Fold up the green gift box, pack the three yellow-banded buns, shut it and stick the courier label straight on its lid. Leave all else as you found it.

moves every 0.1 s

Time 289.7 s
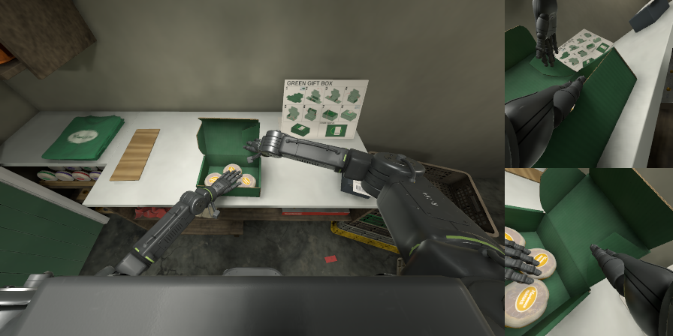C555 R506639358500600500463500593022t547587562i522620582m504624592r485621582l467603572e580583300 L477668337523593527443536426023t545411561i522380581m503371586r485379582l467397571e416621246 E500555

Rm500507489
Rm500507489 Lt500504506
Rm499506490 Lt500504506
Rm499504492
Rm499505493 Lt503505505
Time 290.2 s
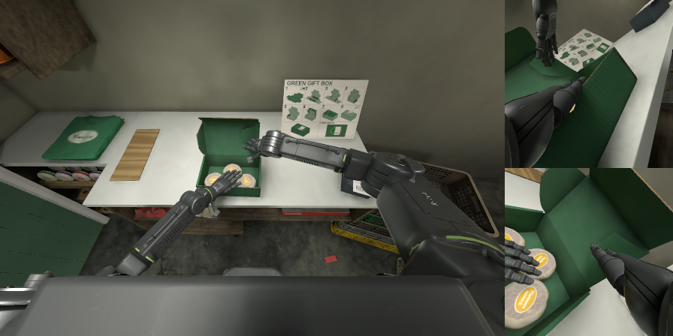C555 R506639358500600501463500593024t547587562i522620582m505627585r485621582l467603572e580583300 L477668337523593527443536426024t545412562i522380581m503371586r485379582l467397571e416621246 E500555

Rm498506492 Lt503505505
Rm498505495 Lt504505505
Rm498505495 Lt505505505
Rm498505496
hold
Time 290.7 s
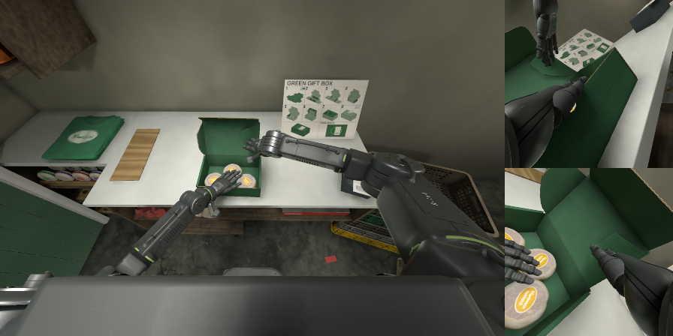C555 R506639358500600501463500593024t547587562i522620582m504628584r485621582l467603572e580583300 L477668337523593527443536426025t547413563i522380581m503371586r485379582l467397571e416621246 E500555

Lt501504505
Rm498504496 Lt501504505
hold
Rm498504497 Lt501503505
R501500498
R505499483499498500500m498503497 Lt502503505
R511499466499497500500m498503496 Lt502504505
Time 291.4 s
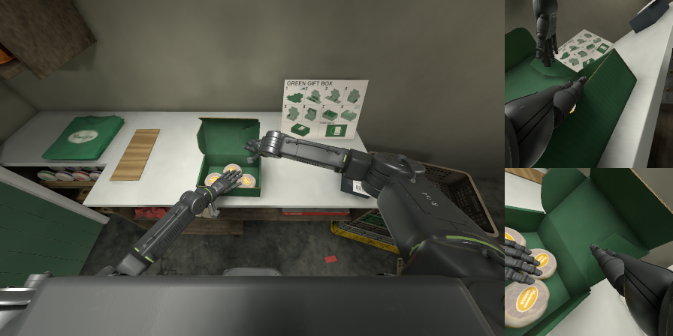C555 R506639357500600501463499593026t547587562i522620582m504631584r485621582l467603572e581584300 L477667337523593527443536426024t547413562i522380581m503371586r485379582l467397571e416621246 E500555

R524499460499495500500m498501498 Lt503504505
R537499462500494500500
R549500471499494500500m499499501e550489473
R553500481499495500500e548484473
R542500489m501498503
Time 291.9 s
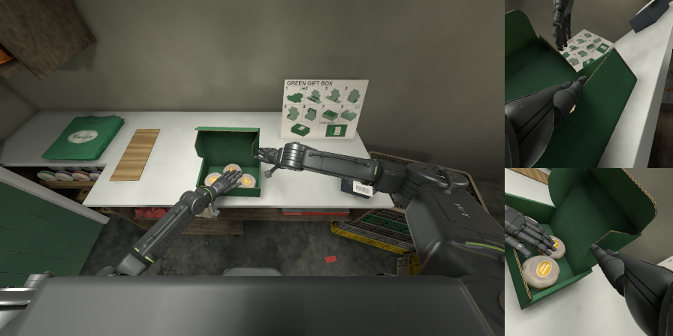C555 R519638344500600501456499590026t547587562i522620582m502631582r485621582l467603572e597582291 L477667337523593527443536426024t547412562i522380581m503371586r485379582l467397571e415621246 E500555

Rm502498503 Lt503505506
Lt503506506
Rm501499501
R501500500
Lt503504505
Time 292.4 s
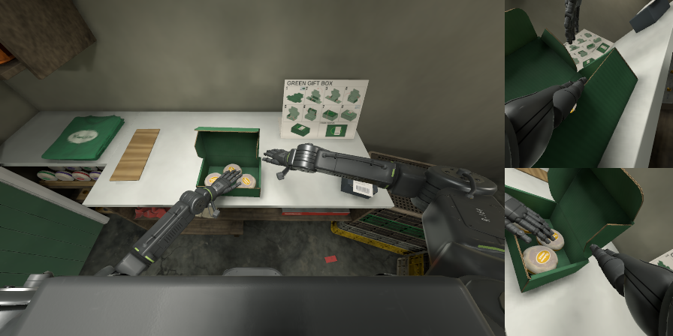C555 R525638343500600500455500589025t547587562i522620582m504629585r485621582l467603572e602580287 L477667337523593527443536426025t546413563i522380581m503371586r485379582l467397571e416621246 E500555

Lt505504504
R498499499501500500500 L496508498t503504504
R485494497507501503500 L480501505499501504500t503504504
R470489495514502506500 L461491512497503506500e472483514
R458484493520502509500 L445481517496504506500
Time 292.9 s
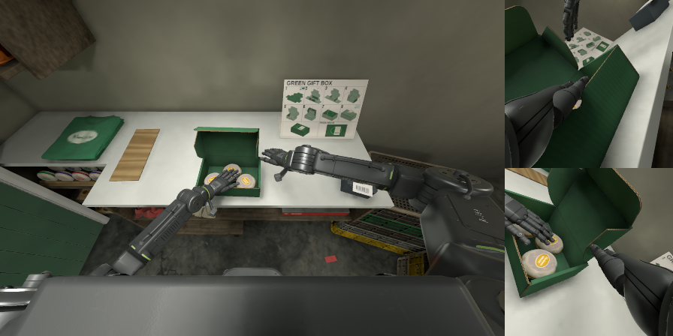C555 R522637342497600506456494590025t547587562i522620582m504629585r485621582l467603572e600581287 L472667338521594525441533426027t550415565i522380581m503371586r485379582l467397571e411619247 E500555

R452482492523503510500 L438472519496504506500
R450480491525503511500 L437466520496504505500t497497497
R451480491525503512500 L438464520495504505500t496496496
R451480493525503512500e468534497 L440462521494505505500
R451479495525503512500 L442461521494505506500
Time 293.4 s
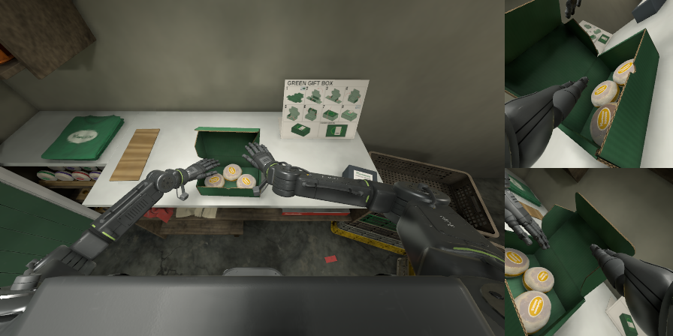C555 R505630341487593534462464585025t547587562i522620582m504629585r485621582l467603572e592594285 L451657345516597519435525428026t547414564i522380581m503371586r485379582l467397571e396605256 E500555

R450477496525503512500 L443458521493505506500
R450475498524503512500 L446455520493506506500l499500500
R454471505521503510500e457519504 L453452517492506507500
R460468514518502508500e461509510 L463452514493507507500
R474475528512502505500e471498514 L480464508494505505500
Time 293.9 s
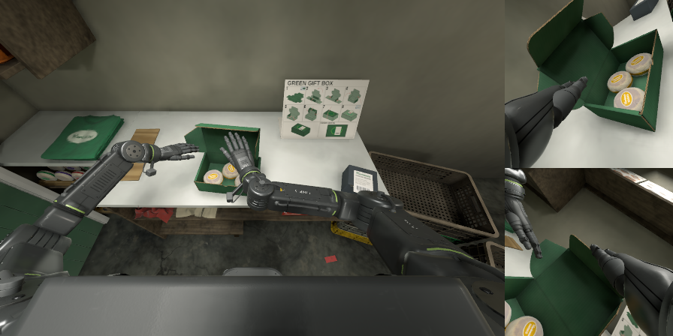C555 R484619343476574563473433569025t547587562i522620582m504629585r485621582l467603572e577604286 L429638353508599508427511432025t547413563i522380581m503371586r485379582l466397571e389593264 E500555

R488487537e482493514 L498479502
R497502536503500502500 L510491497r500501501
R501513526 L516497494r499500500
R501516506 L512500492r500499500
R501516487 L508502490
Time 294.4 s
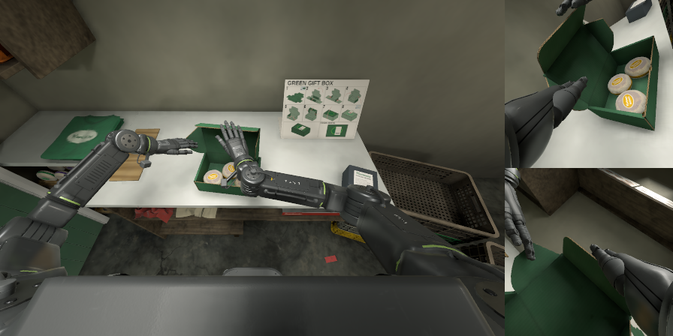C556 R481618354475570567475428565025t547587562i522620582m504629585r485621582l467603572e571603289 L429633353505600504425507434025t547413563i522380581m503371586r485379582l466397571e388590266 E500555

R500514474 L503504488
R500513468e503511488 L501505488r500500499
R501511467498500499500l499500500e503508490 L501506488
R502510469494500498500 L501506489r500500499
R503506475488500495500 L501507488
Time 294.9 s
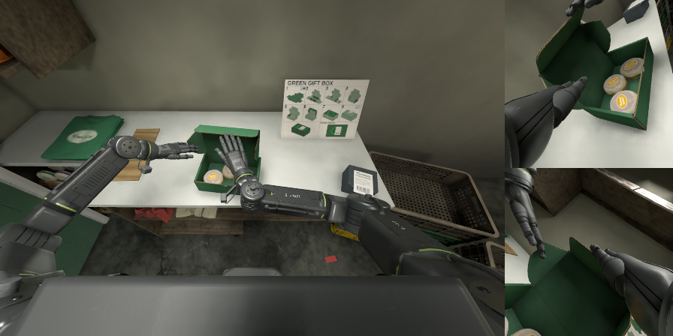C556 R481624344475571566475430566025t547587562i522620582m504629585r485621582l466603571e573607284 L430635349505600505426507434025t547413563i522380581m503371586r486380584l466397571e387590263 E500555

R503504480483499493500 L500507488r499498497
R504502484479499491500 L500507488
R504502484478498491500 L500507489
R505504482480497492500 L501507489
R505508479485495493500e505492506 L501507490
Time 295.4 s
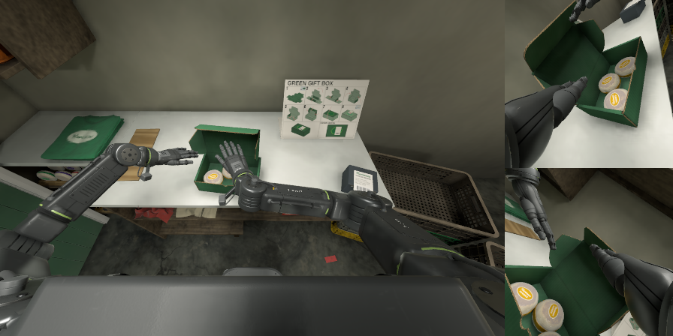C556 R482626336482587545468451581025t547587562i522620581m504629585r485621582l466603572e573604287 L430638345505600504426507434025t547413563i522380581m503371586r485380584l466397571e385590259 E500555

R506512477489494495500e509495502 L501508490
R507514476492493496500 L501508490
R507515475494492497500 L501508491
R507514476494491497500 L501508491
R506510482 L500506493
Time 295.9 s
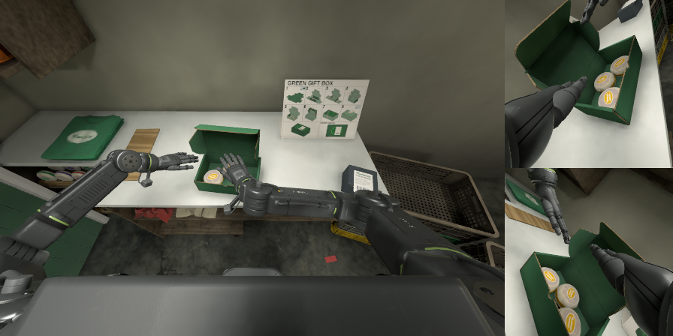C556 R484631327484593533457463583025t547587562i522620581m504629585r485621582l466603572e577603286 L430642341506600504426507434025t547413563i522380581m503371586r485380584l466397571e384590256 E500555

hold
R502502495
L501500499
hold
hold
R499518508500501500500 L483504499500504501500
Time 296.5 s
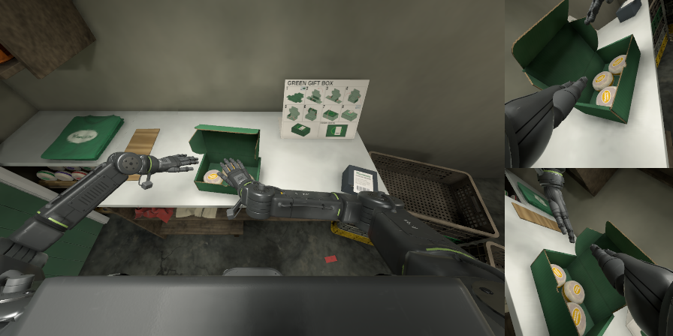C556 R484633324484594530454466582025t547587562i522620581m504629585r485621582l466603572e579603285 L430643341506600504426507434025t547413563i522380581m503371586r485380584l466397571e384590256 E500555

R496536517500502500500 L464507499500507501500
R491551523500503500500e481512495 L449506502499508502500
R486556525500503500500e474513496 L445500507498506502500
R482558524e467514496 L451489518497504503500
R479557523501502501500e462514495 L463481529497502504500
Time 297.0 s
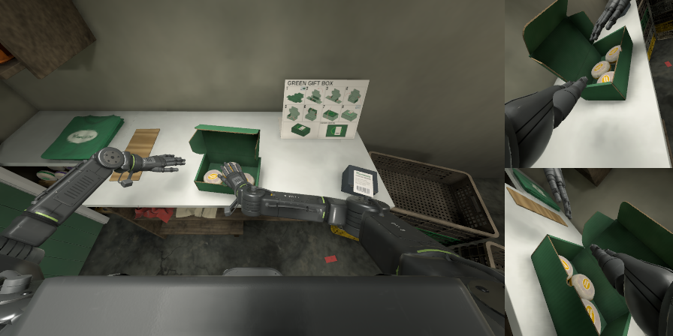C555 R481651333485594530457467584025t547587562i522620581m504629585r485621582l466603572e572608284 L412644343504600502420504440025t547413563i522380581m503371586r485380584l466397571e384588258 E500555

R480551519 L483480540498501504500
R482544514 L502484548
R488535508 L520489550499500502500
R493526503500500500500 L533493545
R498516500 L543498519
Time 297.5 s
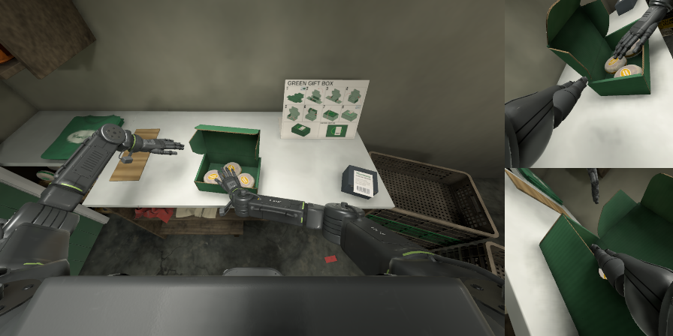C556 R474667339484594531458466584024t546588562i522620581m504629585r485621582l466603572e560612281 L412639360501600499420501441025t547413563i522380581m503371586r485379584l466397571e393589275 E500555

L550501491501499501500
L555502478501495501500
L559501478501491500500
L559499490500485500500
L557496504500481499500r500499498
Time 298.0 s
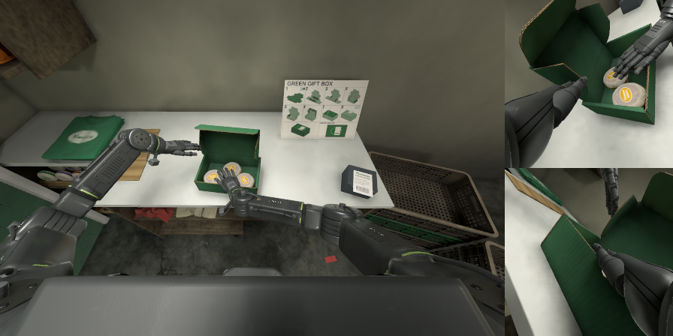C555 R473668339483594530459465584022t545590559i522620581m504629585r485621582l466603572e559612282 L432640357499600500425499434025t547413563i521380582m503371586r485379583l466397571e394593273 E500555

Rt503497504 L552497520500478499500
Rt503496504 L546498531501478499500m501499499r500498497
Rt503496505 L533499528501483499500m502498498
Lm502497497
Rt502496505 Lm502496496
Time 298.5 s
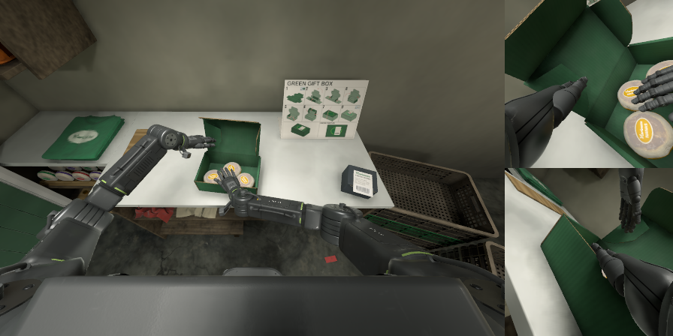C555 R473668339483594530459465584024t547588560i522620581m504629585r485621582l466603572e558612282 L448639365500600500444500417024t547413563i522380582m504373588r485380584l466397571e403598280 E500555

Rt502496506 Lm501497496
Rt502495506 Lm501496494
Lm500495494
Rt502496505 Lm500496495
Rt501497505 L501500501m499496496
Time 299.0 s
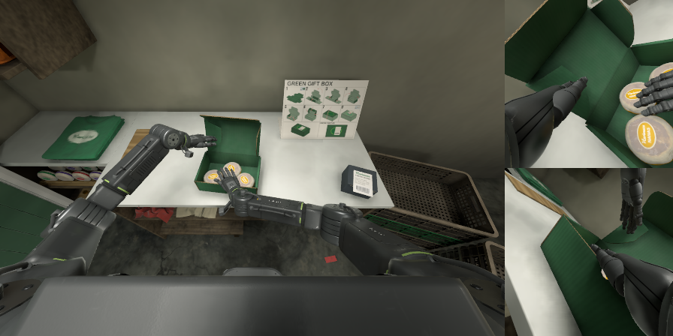C555 R473668339483594530459465584025t547587563i522620581m504629585r485621582l466603572e559612282 L449639366501600501445501416025t547413563i522380582m505372586r485380584l466397571e404598280 E500555

Rt500497504 Lm499497496
hold
Rt503495504 Lm499496494
Rt503495505 L498500497m499496495
Rt504496504 L491500483499502501500
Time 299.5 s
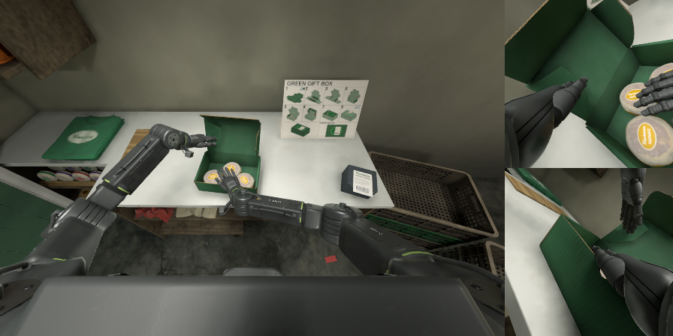C555 R473668340483594530459465584024t543588563i522620581m504629585r485621582l466603572e559612282 L449639366501600501445501416025t547413563i522380582m504372587r485380584l466397571e403598280 E500555

Rt505496504 L482499469499504501500m499496494
Rt506496504 L468498465499505500500m498497495
L456498470499506500500
L448499482499506500500
Rt503497503 L445500492
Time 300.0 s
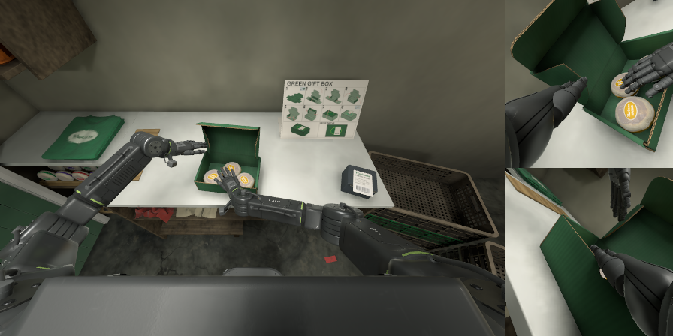C555 R473668339482594530459465584025t547587563i522620581m504629585r485621582l466603572e559612282 L437638355500600501440500420026t547413563i522380582m503369584r485380584l466397571e393594270 E500555

L459500498500503500500m501499499
L476500500
Lm501500500
hold
hold
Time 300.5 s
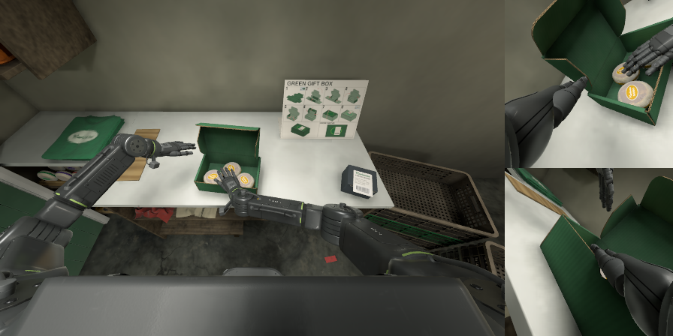C555 R473668339482594530459465584025t548587562i522620581m504629585r485621582l466603572e559612282 L427638355500600501438501422026t547413563i522380582m504369584r485379584l466397571e389592267 E500555

Lm500501501
hold
Rt502496504 Lm500501501
L500500501m500501501
Rt502496504 L499500501
R501509499t502497504
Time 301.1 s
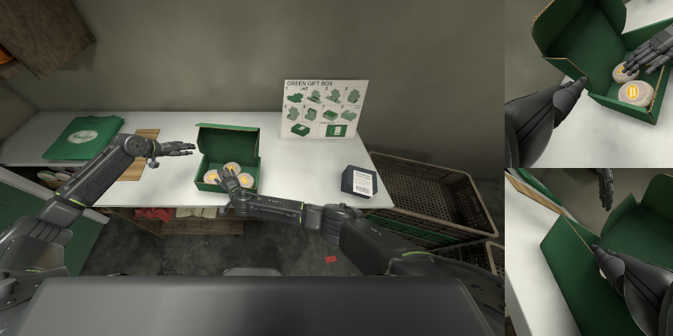C555 R473668339482594530459465584025t546587563i522620581m504629585r485621582l466603572e559612282 L426638355500600501438500422025t547413563i522380582m504371586r485379583l466397571e389592267 E500555

Rt503497504
Rt502497504 Lr500499498
hold
Rt502496504
Lr500497497
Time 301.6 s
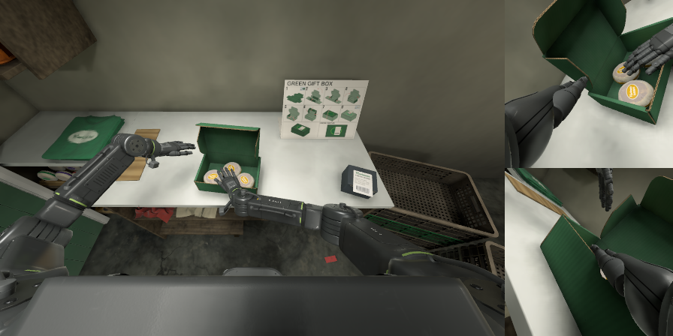C555 R473668340482594530459465584025t546587563i522620581m504629585r485621582l466603572e559612282 L426638355500600501438501422025t547413563i522380582m504371586r485380585l466397571e389592268 E500555

R501497499 L497496509499501500500
R501475497t502497503e508493509 L491489524500503500500
R500454496502500498500t503497503e513488513 L489486530500503500500r500499498
R501436497505502500500t502500500e516486514 L493488522r500500499
R504434497509504503500t499502497e514490509 L498492510r500501501
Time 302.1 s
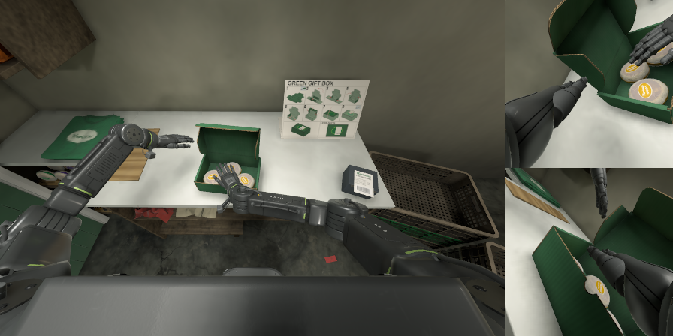C556 R474657338484594531459465584028t549584566i522620581m504629585r485621582l466603572e563610283 L424635362501600500436500423025t547413563i522380582m504371586r485378581l466397571e393591272 E500555

R507440499514507505500t498503497e511496502
R508449501518508507500e507502496
R508455504521510508500t499501499e504505493
R508456507522510508500
R509452511521510508500
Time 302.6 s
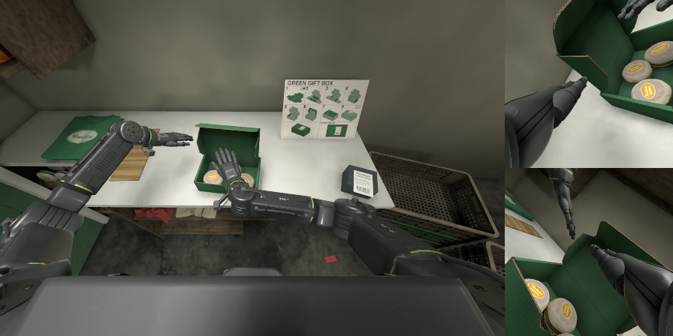C556 R476636340481583553471444577025t546587563i522620581m504629585r485621582l466603572e566610283 L423634363500600500436500423025t547413563i522380582m504371586r485379582l466397571e393590274 E500555

R509447517517508507500
R508442524511505505500e500487515
R507447533e500480522
R507461543e499478524
R507483544e498482518
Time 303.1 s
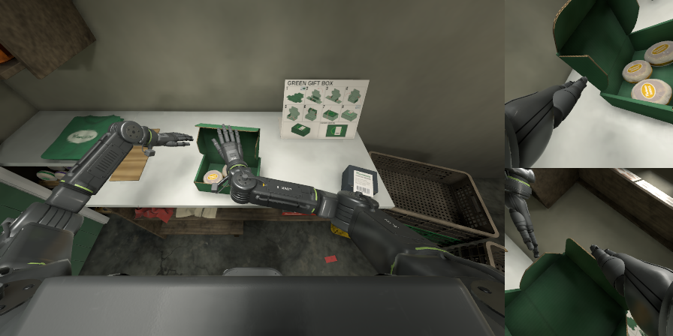C556 R478616351481573566480431570025t546587563i522620581m504629585r485621582l466603572e566605288 L423634363500600500436500423025t547413563i522380582m504371586r485379582l466397571e393590274 E500555

R507503537501501500500e497490510
R505515518
R502518496499500500500
R500517479496500499500
R499514471493500498500
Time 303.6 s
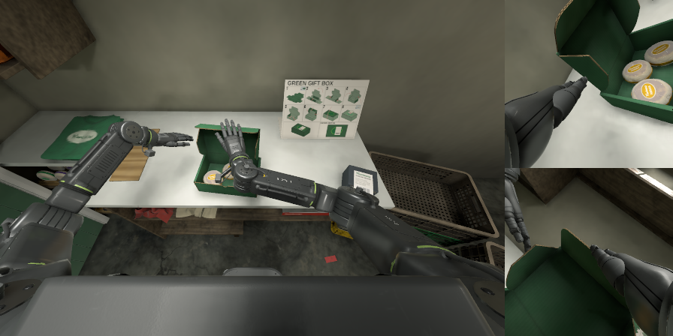C556 R480620357482573566480432570025t546587563i522620581m504629585r485621582l466603571e566605288 L423635363500600500436500423025t547413563i522380582m504371586r485379582l466397571e393590273 E500555

R498511469490500497500
R499509469486500496500l501500500e499502499
R499507469483500495500
R499506469482500494500
R500506470483499495500
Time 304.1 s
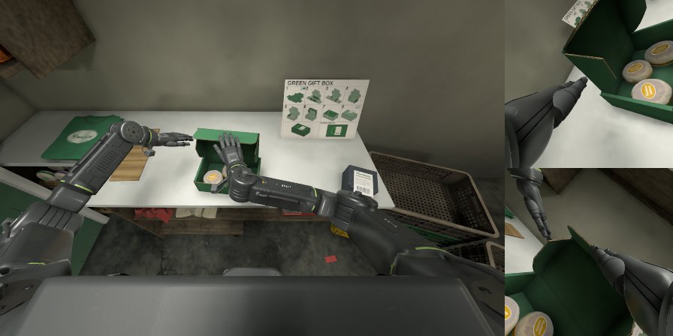C556 R479624345486585551477447582025t546587563i522620581m504629585r485621582l467603571e565606287 L423634363500600500436500423025t547413563i522380582m504371586r485379582l466397571e393590274 E500555

R501508471487497496500
R502511472490495497500
R504513472492493497500
R504515473493492497500r500501500l499500500e513501496
R505515473494491497500m500499502r500501500
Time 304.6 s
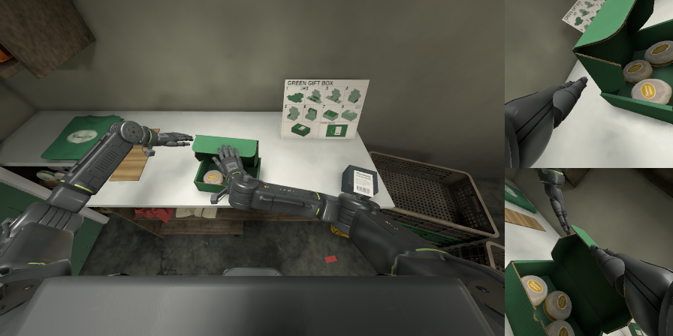C556 R479628335487591538471459587026t546587563i522621581m504630584r485622581l467603571e567607285 L423634363500600500436500423025t547413563i522380582m504371586r485379582l466397571e393590274 E500555

R505516474494490497500r500499502
R505516474493490498500
R506518475493490497500m500496504r501497504
R506519476493490497500m500496504r501496504
R507521478493490497500m500499501r500498501
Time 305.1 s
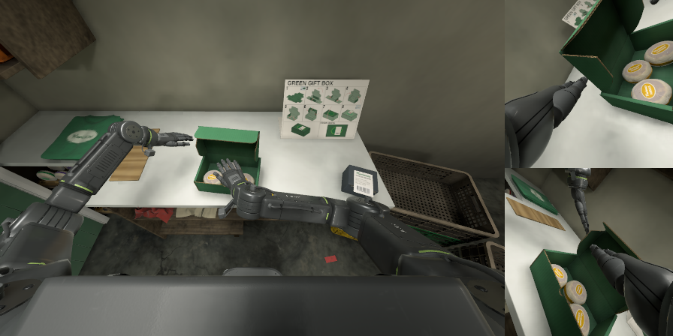C556 R481635325486595529458468585025t546587563i522620581m503628587r485622582l466603571e573608283 L423634363500600500436500423025t547413563i522380582m504371586r485379582l466397571e393590274 E500555

R507521479493489497500m500501498r500501499
R506518483494491497500
R504512489m500501499r500501499
Rr500500499
Rr500502498
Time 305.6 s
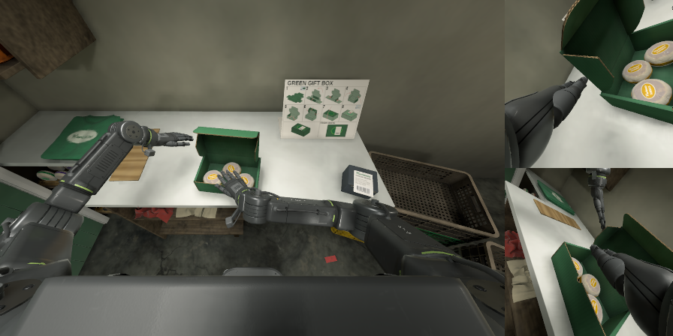C556 R482642318487597520447476581025t546587563i522620581m503629585r486620584l466603571e576608281 L423634363500600500436500423025t547413563i522380582m504371586r485379582l466397571e393590274 E500555

Rr500502497
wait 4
Rr499502497
L501498498
hold
Rr500502497
L501499499
hold
hold
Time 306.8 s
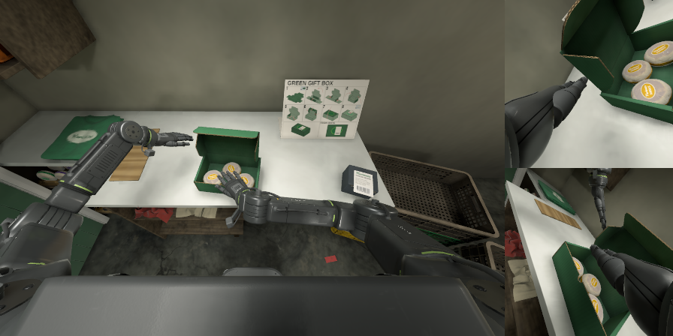C556 R482642318487597520447476581025t546587563i522620581m503629586r485620585l466603571e577608281 L423634363500600500436500423025t547413563i522380582m504371586r485379582l466397571e393590274 E500555

R500510514503503502500e497500501 L502482507496497494500
R498522529506506503500 L503464515493494488500
R494533538507508504500 L505450521489492483500
R490539540507508504500 L511446522488491481500e512478533
R484543536505506503500 L524452517489491483500e510478529
